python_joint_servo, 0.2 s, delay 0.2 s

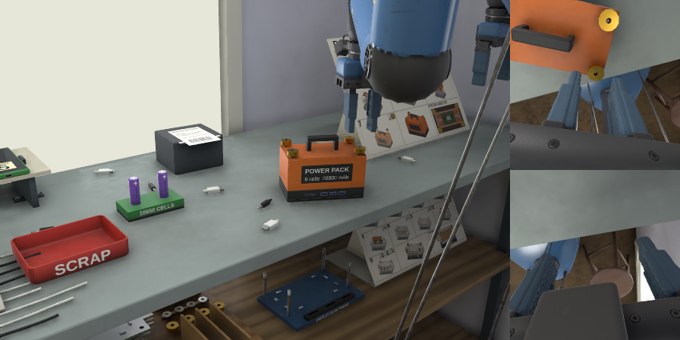R joints 40 2 113 0 -115 -40, 351 -443 189, 0 0 -100, 0 -100 0, 94. L joints -40 3 104 0 -107 -167, 362 -22 147, 0 1 -100, -46 -89 -1, 32. Torso joints 830. Base. Camera -272 706 417, 75 -56 -36, -60 -80 0
right.servo_j([0.698, 0.034, 1.967, -0.001, -2.000, -0.699])
right.gripper.move(0.094)
left.servo_j([-0.704, 0.049, 1.814, -0.006, -1.867, -2.922])
left.gripper.move(0.032)
torso.move(0.830)
base.move(0.000, 0.000, 0.000)

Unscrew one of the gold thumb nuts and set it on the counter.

left.servo_j([-0.705, 0.046, 1.803, -0.004, -1.853, -2.917])
